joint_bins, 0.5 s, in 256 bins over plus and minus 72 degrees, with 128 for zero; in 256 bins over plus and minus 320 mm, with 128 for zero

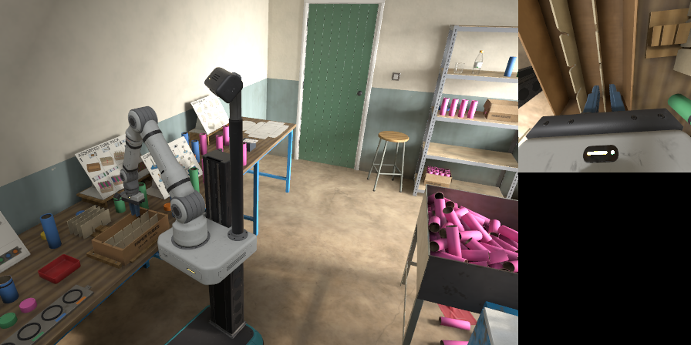R joints 94 33 121 1 25 -107, 33 -444 118, 1 -1 -100, 21 -98 1, 18. Torso joints 590. Base. Camera 837 917 1057, -73 -53 -43, -59 81 1

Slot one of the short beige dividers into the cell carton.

115 139 97 127 149 141 42 128 128 128 128
